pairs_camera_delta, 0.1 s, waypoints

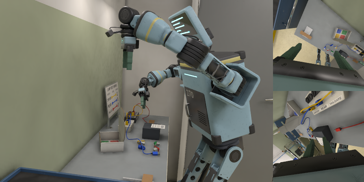R 48 105 1650, -5 80 -60, 32 59 75, 28. L -41 -108 988, -5 99 16, -19 -17 97, 110. Base. Camera 542, 5 -99 -16

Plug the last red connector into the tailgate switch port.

R: position x=+41 y=+46 z=-5 rotation rx=+1.8 ry=+37.8 rz=-30.4 | L: position x=+0 y=+1 z=+0 rotation rx=+0.0 ry=+0.0 rz=-0.1 | base forward=+0 left=+0 turn_left=+0.0
